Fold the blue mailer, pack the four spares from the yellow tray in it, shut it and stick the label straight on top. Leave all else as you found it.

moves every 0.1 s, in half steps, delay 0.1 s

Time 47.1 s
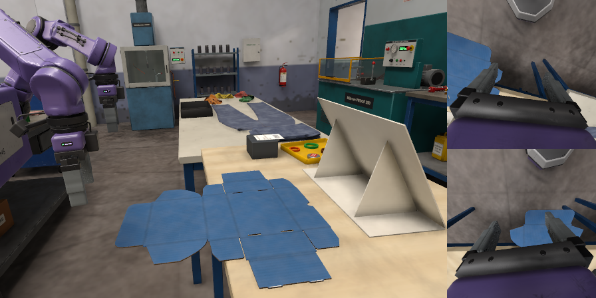C518 R428562378500600500469500595094e359467408 L415548463500600500470500595094e349474511

hold
R500496500 L500496500
R500484500e500484500 L500484500e500484500
R500466500e500466500 L500466500e500466500
R500446500e498450500 L500446500e498448500
R498432500e494442499 L498432500e496442499
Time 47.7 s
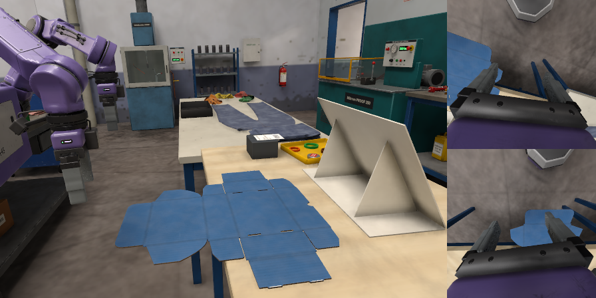C518 R428559378500600500469500595094e359463408 L415545463500600500470500595094e348470511

R498434500e494442499 L498432500e498442498
R500438500e498444498 L500438500e498444500
R500444500e500444500 L500444500e500444500
R502444500e502444500 L500446500e500444500
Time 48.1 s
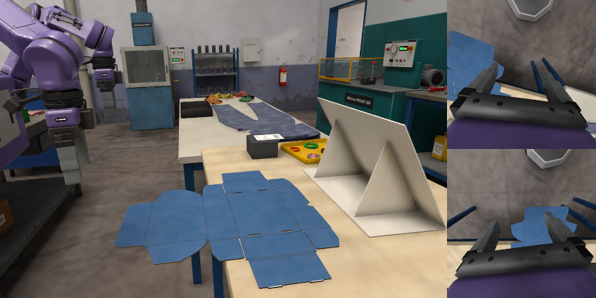C518 R427548378500600500469500595094e359454407 L415534463500600500470500595094e348461511

R500444500e500444500 L500446500e500444500
R500444500e500444500 L500446500e500444500
R498452500e504444501 L500452500e502446500
R500466500e508452500 L500464500e504454501
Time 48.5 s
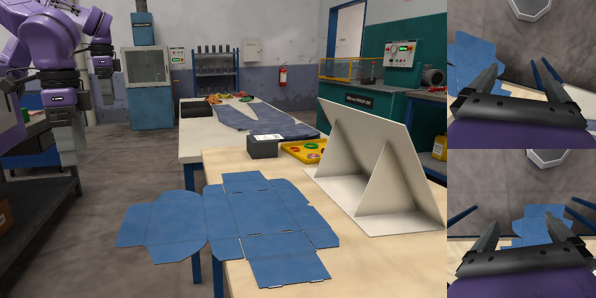C518 R428540378500600500469500595094e359445408 L415526463500600500470500595094e348452511

L500482500
hold
hold
hold
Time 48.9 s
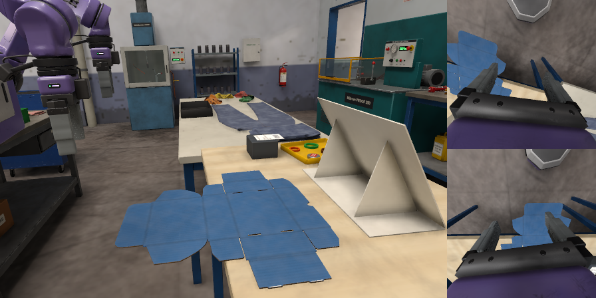C518 R428537378500600500469500595094e360442407 L415523463500600500470500595094e349448511

hold
R498498500
B500500495
B501500487
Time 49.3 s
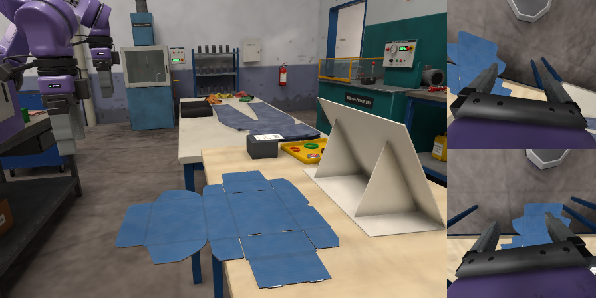C518 R428536378500600500469500595094e360442407 L415523463500600500470500595094e349448511

B501500475
B502500465
R499500496 B502500455
L499500496 B503500447
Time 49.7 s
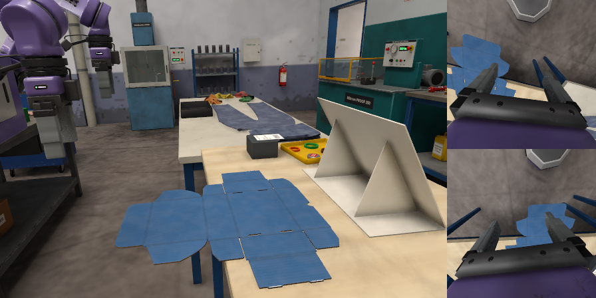C518 R424536370500600499476500597094e357442404 L417522456500600500477500597094e356448508

B504500439
B504500431
R500500498 B504500425
L500498498 B504500420
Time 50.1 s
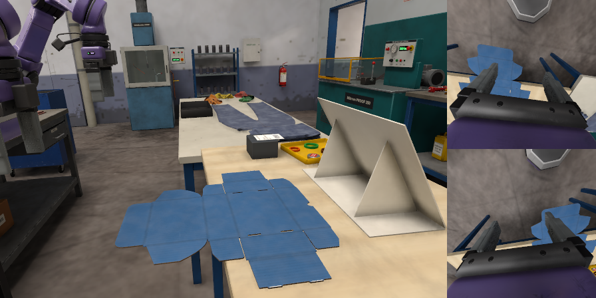C518 R412536352500600500494500600094e352442396 L420523438500600500494500600094e370448499

B505500416
L500498498 B505500413
L500500498 B505500411
B505500411
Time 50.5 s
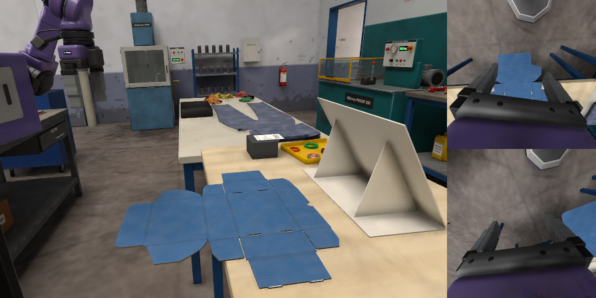C518 R391536332500600500517500599094e343442388 L419522413500600500517500599094e385448484

B506500411
B505500413
B505500417
B504500422
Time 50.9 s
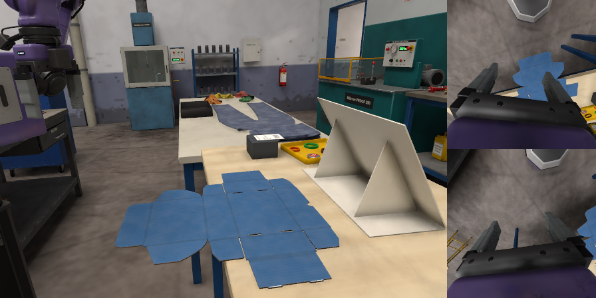C518 R366537316500600500540500592094e333442382 L413523387500600500540500591094e396448465

B505500428
B504500434
B503500443
L502500502 B503500451
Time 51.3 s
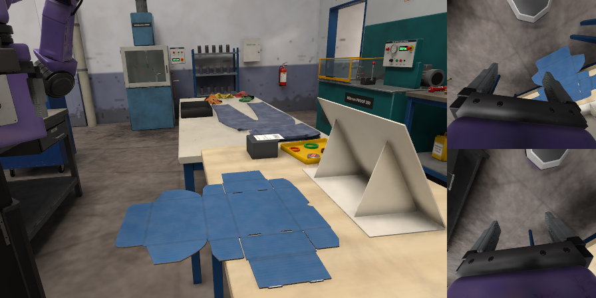C518 R343536308500600500557500582094e324442380 L403523369500600500558500582094e401448449

B502500461
B502500470
R502498502 L503500504 B501500481
R502498502
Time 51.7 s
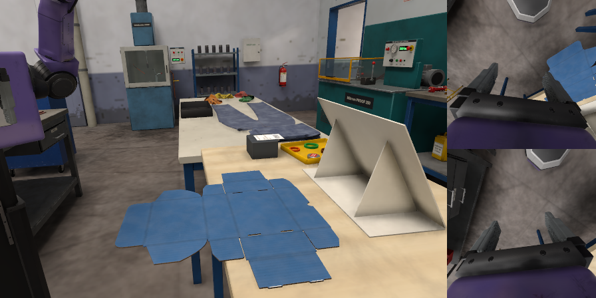C518 R330537306500600500565500576094e320442379 L396523360500600500566500575094e403448442

R504500501 B504500504
R504500501 B511500516
B521501528
L508502498 B529501539
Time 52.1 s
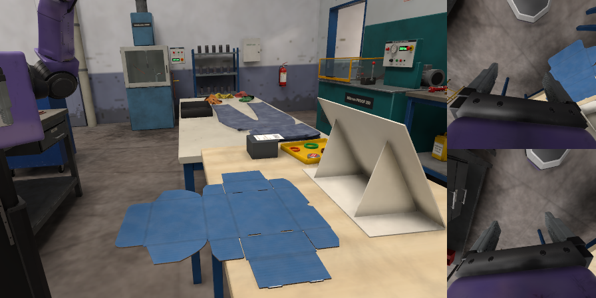C518 R334536305500600500564500577094e325442377 L399522361500600500564500577094e406448442

R511502496 B538502549
B545502558
R506500501 L504500501 B551503568
L505500503 B555504575
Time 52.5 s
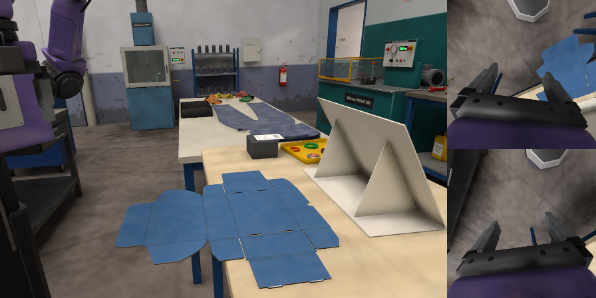C518 R366536298500600500552500585094e347442368 L422522363500600500553500585094e417448446

B559504581
B562505583
B563505584
B563505585
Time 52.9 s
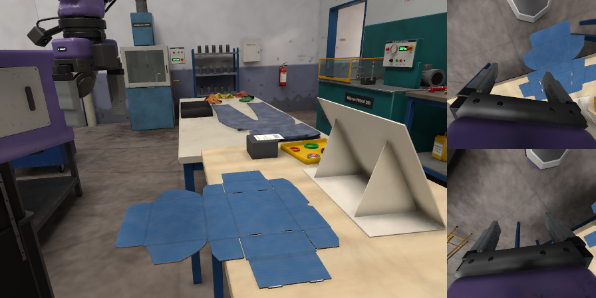C518 R415536298500600500532500595094e382442362 L455522375500600500532500595094e432448454

R501498504 B561505580
B558504577
B553504571
B547503563
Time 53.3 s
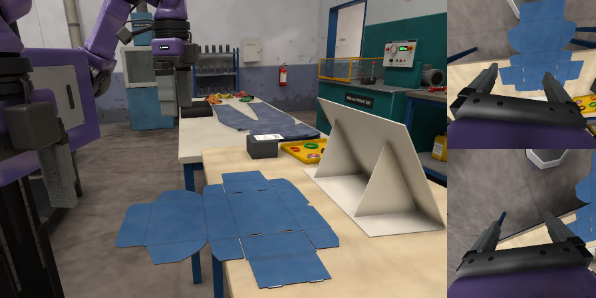C518 R463537309499600500510500600094e415442364 L485523392500600500510500599094e444448464

B540503555
R494498499 B532502542
B524501531
L493498497 B515501518
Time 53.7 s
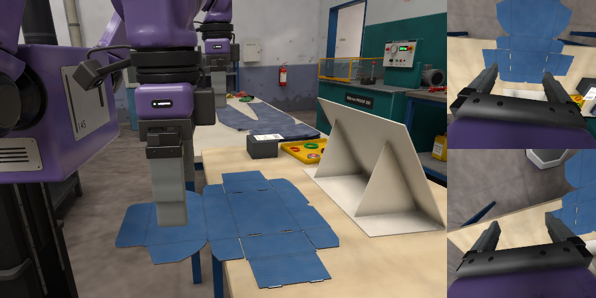C518 R492537322499600499495501600094e435442368 L502523408500600500496500600094e450448471

R493498495 B506501510
R493500495 L495498495
hold
L496498499
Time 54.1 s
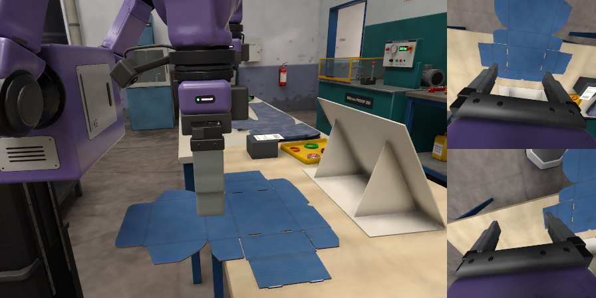C518 R496536324500600500493500600094e437442369 L504523409500600500494500600094e451448472

hold
hold
hold
hold
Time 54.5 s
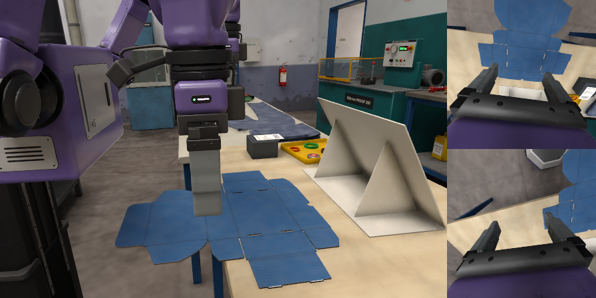C518 R496537324500600500493500600094e437442369 L504523410500600500493500600094e450448472

R498498498
hold
hold
hold
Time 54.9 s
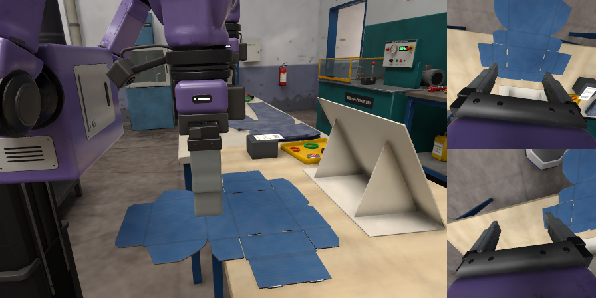C518 R496536324500600500493500600094e437442369 L503522410500600500493500600094e450448472

R504520518500468500460 L495526517500532500460 B500500500
R503540536502436500460e503496485 L491550535498562498460
R504558552502408500460e507494474 L486572552498590498460
R506564558502398500500e510494469 L487580558498598498488
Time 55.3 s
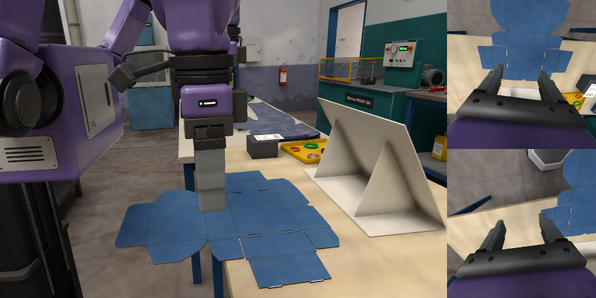C518 R496540327500600500474500597045e437441367 L503527412500600500512500599048e453450478

R508564560502394500500e515494462 L486582560498602498500
R508564558504394499500e520496457 L485582558498602498500
R507564556504394497500e526498456 L485580556498602498500
R507564556504394497500e532502455 L484580554500602498500
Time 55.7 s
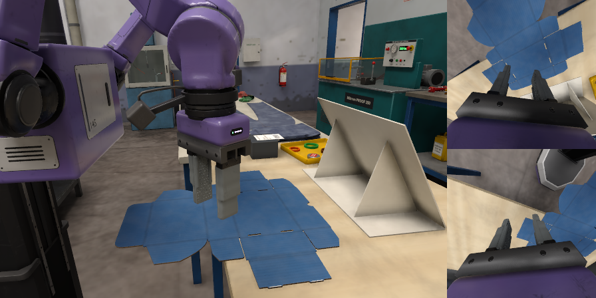C518 R497550336499600501426498567046e440441361 L501540422500600498562502578046e458458492

R505564556503394495500e538506454 L483580557499602496500
R506564558504394497500e544510454 L483582558499602496500
R506564558504394497500e549514458 L485582558497600496500
R508564558503394495500e553520461 L485582556499600496500
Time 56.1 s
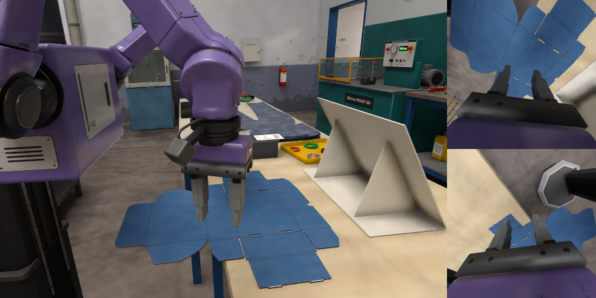C518 R499561345499600503401499515046e447442354 L498553431501600497594500533046e462470504

R508564558505396495500e556524466 L485580556499600496500
R507564556505396495500e557530470 L485580556499602494500
R507564556505396495500 L485580558499602494500
R507564556503394493500 L483582558499602494500
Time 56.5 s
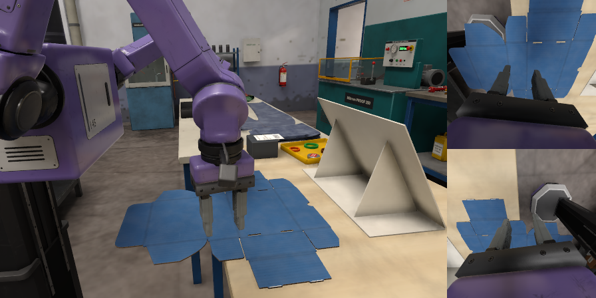C518 R500571354499600504409501458046e456446349 L496566440501600495598498478046e462482515

R506564558505394493500 L483582558499602494500e479578557
R506564558505396493500 L485582556499602494500e474574554
R508564558505396493500 L485580556499602494500e471574549
R507566556505396493500 L485582556498602492500
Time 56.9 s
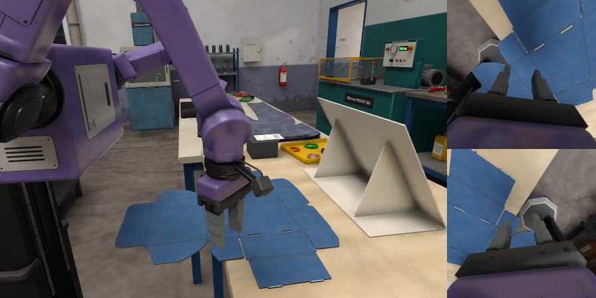C518 R501581363499600506448505415046e466453347 L494579449501600494571495430046e458494523

R507566554505396493500 L484582554498600492500
R504568550505402493500 L486584550498594492500
R504572540503428493500 L491584535499568494500
R503574526 L494578520e499544504
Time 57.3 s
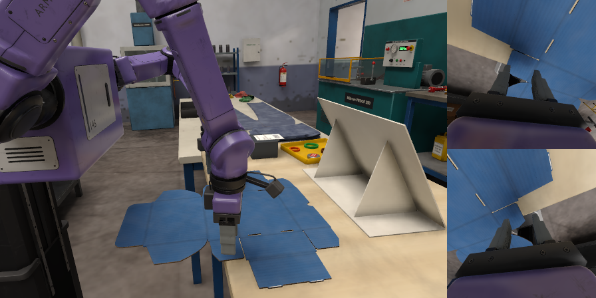C518 R502592372498600507502507400046e475462347 L491592458501600492524492403046e454503529

R500556512 L497556507500516498500
hold
L500510500
L500510500500500500500
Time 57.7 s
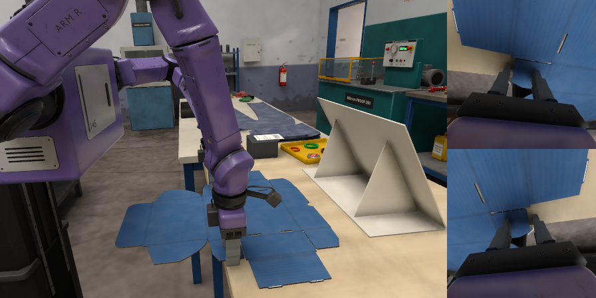C518 R502600374499600507513507401046e478467350 L491600459501600492513492401046e454506529

hold
hold
R500506508 L503508493
R499506516 L504508487
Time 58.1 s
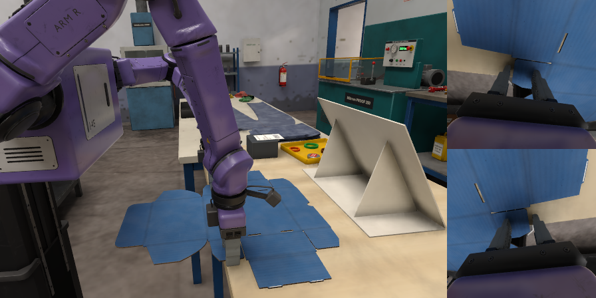C518 R502600374499600507514507401046e478467351 L491600459501600493513493401046e455506528

R498506523 L505508483
R497506527 L506508478
R500504520 L506506478
R501500514 L504502479
